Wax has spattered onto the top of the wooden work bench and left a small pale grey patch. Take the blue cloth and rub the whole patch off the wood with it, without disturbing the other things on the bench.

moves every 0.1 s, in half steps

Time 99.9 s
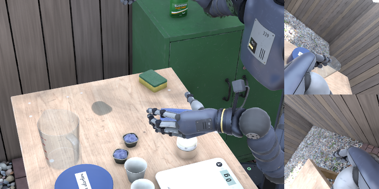C537 R495693665458533415423536552096t515488623i521606624m504606625r487607622l472604602e582729718 L520687488448517584584492554096t515512623i521394624m504394625r487393622l472396602e601744490

hold
R500496500 L500496500
R500484500e500484500 L500484500e500484500
R500466500e500468500 L500468500e500466500
R500454500e498456501 L502454499e499456498
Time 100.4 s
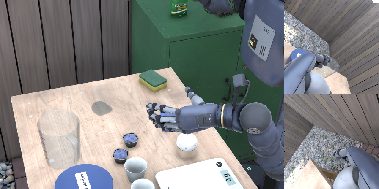C537 R495687665458533415423536552096t515488623i521606624m504606625r487607622l472604602e582725719 L520681488448517584584492554096t515512623i521394624m504394625r487393622l472396602e601741489

R503450500e495452503 L502448499e497452495
R500454500e497456502 L500454500e498456497
R500458500e498458501 L500458500e500460500
R500462500e502462499 L500462500e501462502
R500462500e502462499 L500460500e501460502
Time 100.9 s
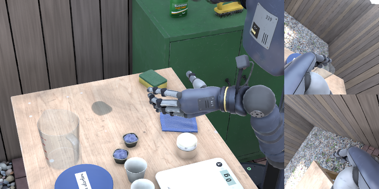C537 R495675665458533416423536553096t515488623i521606624m504606625r487607622l472604602e581713719 L520669488448517584584492554096t515512623i521394624m504394625r487393622l472396602e600729489

R500460500e500460500 L501460502e501460502
R500460500e500460500 L500460500e500460500
R500468500e505466497 L500468500e503466505
R500484500e508480497 L500484500e505478507
hold
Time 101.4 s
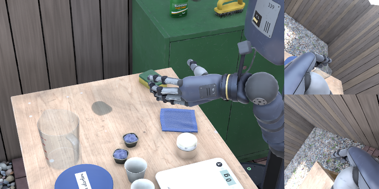C537 R495668666458533416423536553096t515488623i521606624m504606625r487607622l472604602e582704718 L520662488448517584584492554096t515512623i521394624m504394625r487393622l472396602e601719490

hold
R500498500
hold
hold
hold
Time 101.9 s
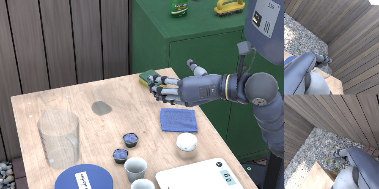C537 R495668666458533415423536552096t515488623i521606624m504606625r487607622l472604602e582704718 L520662488448517584584492554096t515512623i521394624m504394625r487393622l472396602e601720490

Li501500500r500513502l500503502
Li502500500m501500500r501546492l502524507
Lm502500500r502562468l506556494
Li502500500r502552450l507562465
Lr501522455l505540454
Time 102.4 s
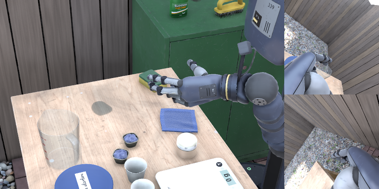C537 R495668666458533415423536552096t515488623i521606624m504606625r487607622l472604602e582704718 L520662488448517584584492554096t515512623i523395624m506394625r489459584l478459586e601720490

Lr501505476l502511463
Ll500500487
Lt500499501i500503501m500502500r501500495l500499494
L496502505t500490501i500513501m500510500
L490506514497498500500t500489501i500514501m500512500
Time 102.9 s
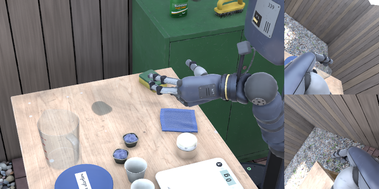C537 R495668665458533415423536552096t515488623i521606624m504606625r487607622l472604602e582704718 L519662489447517583584492554090t515507624i524403626m506400625r490460566l478461560e601720490

L477518533495494496500t500492501m500512500
L465528552491492494500t500494500m500505500
L463538565489490491500t500497500m501500500
L464550574489488491500t500488501i500505500m500504500r500500499l500500499
L479562574487488492500t500497500i500501500m500501500r499500500l501500500
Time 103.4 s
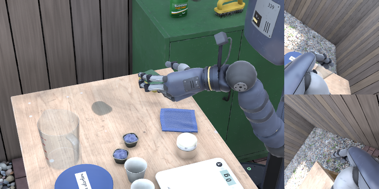C537 R495668666458533416423536553096t515488623i521606624m504606625r487607622l472604602e582704718 L511673505442528576578492562070t515495625i524411626m506408625r490460566l478461559e600725496

L497570571486488490500t500499500i500499500m500502500
L511576568486488490500r500500501l500500501
L519580565487488492500t500502500
L526580560487488492500
L529580558486490490500
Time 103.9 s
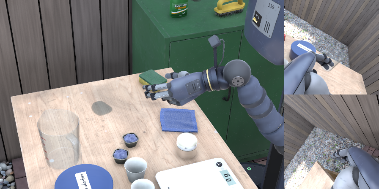C537 R495668666458533415423536552096t515488623i521606624m504606625r487607622l472604602e582704719 L515695522436542565569495572073t515497625i524409626m506409625r490460566l478461560e612736509

L531582557487490489500
L532582556487488489500
L532580556486488490500
L531578557487488492500e569514539
L529576555487490492500e567508536
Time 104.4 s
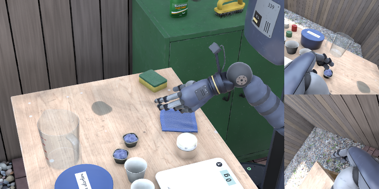C537 R495668666458533415423536552096t515488623i521606624m504606625r487607622l472604602e582704719 L523717537434555551561498579073t515497625i524409626m506409625r490460566l478461560e630743523

L529574551487490492500e559502527
L527572552489490491500e551500527
L527572552489490491500e543498519
L524566551489490491500e534498517
L524562547488490494500e524498510
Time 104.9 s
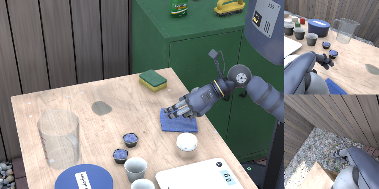C537 R495668666458533415423536552096t515488623i521606624m504606625r487607622l472604602e582704718 L531736551435565538553503585073t515497625i524409626m506409625r490460566l478461560e643743530

L519548538491492494500e517498507
L512532524495496496500e510500510
L505516511499498498500e505500511
Le501500504
L500500500
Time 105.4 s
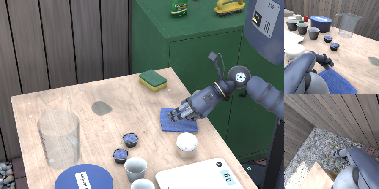C537 R495668666458533415423536552096t515488623i521606624m504606625r487607622l472604602e582704718 L533743555435568534550505586073t515497625i524409626m506409625r490460566l478461560e646743532

hold
hold
L502508499
L503522500
L503532500
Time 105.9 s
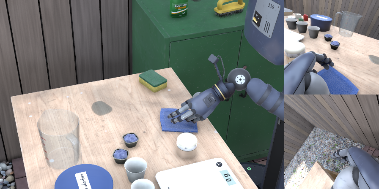C537 R495668666458533415423536552096t515488623i521606624m504606625r487607622l472604602e582704718 L534746555435568534550505586073t515497625i524409626m506409625r490460566l478461560e648743532

L502532499
L502528499
L500524500
L500516500
hold
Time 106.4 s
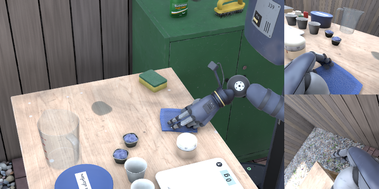C537 R495668666458533415423536552096t515488623i521606624m504606625r487607622l472604602e582704718 L534751555434567534550505586073t516497625i524409626m507409625r490460566l478461560e650742532

L500506500499500498500
hold
Li500501500m498502501
L500502500t499496500i500504500m499505501
L500498500m499505500
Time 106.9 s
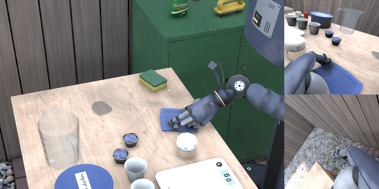C537 R496668666458533415423536552096t515488623i521606624m504606625r487607622l472604602e582704718 L534751555434568533550506586072t516497625i524410626m507409626r490460566l478461560e650742532

Li500504500e494500495
Lt499496500i500504500m499505500
Li500505500m499505500
Lt500497500m499505500
Lt500497500i500505500m499505500
